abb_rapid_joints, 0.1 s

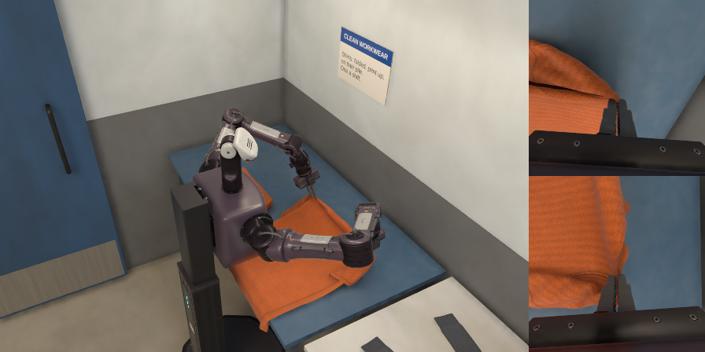R joints 118 52 -126 106 -54 7 55, 540 -216 912, 27 20 -94, 96 -5 26, 3. L joints 118 50 -125 107 -53 6 58, 538 197 912, 27 -20 -94, 96 6 27, 3. Torso joints 672. Base. Camera -442 -1198 2237, 37 72 -58, 88 -47 -1
T_ROB_R: MoveAbsJ [118.4,52.4,-125.9,106.1,-53.6,7.4,55.0], vmax, fine, tool0;
T_ROB_R: g_MoveTo 3.2;
T_ROB_L: MoveAbsJ [117.7,50.1,-125.1,106.8,-53.2,6.4,58.2], vmax, fine, tool0;
T_ROB_L: g_MoveTo 2.5;
Set_torso [672.4];
Set_base [0.0,0.0,0.0];

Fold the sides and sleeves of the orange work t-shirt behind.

T_ROB_R: MoveAbsJ [116.8,50.7,-125.7,103.7,-52.2,5.8,54.6], vmax, fine, tool0;
T_ROB_R: g_MoveTo 0.7;
T_ROB_L: MoveAbsJ [116.2,48.7,-124.9,104.5,-51.8,4.8,57.6], vmax, fine, tool0;
T_ROB_L: g_MoveTo 3.8;
Set_base [0.1,-0.1,0.0];
